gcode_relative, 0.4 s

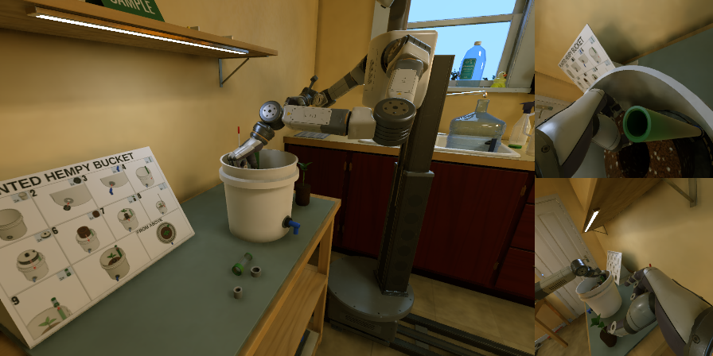R 426 53 342, -18 87 -46, 94 30 18, 55, tips 15 -1 125, 15 94 125, 6 44 74, -10 40 66, -21 39 59. L 579 468 169, -8 16 -98, -96 -29 3, 19, tips 14 -22 124, 15 -68 125, 7 -45 63, -10 -43 56, -22 -42 51. Base. Camera 419 1206 456, 11 -93 -34, -99 -11 1

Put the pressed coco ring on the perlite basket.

T2 G91 G1 X-0.7 Y0.0 Z-20.6 A0.0 B0.0 C0.0 S4.5
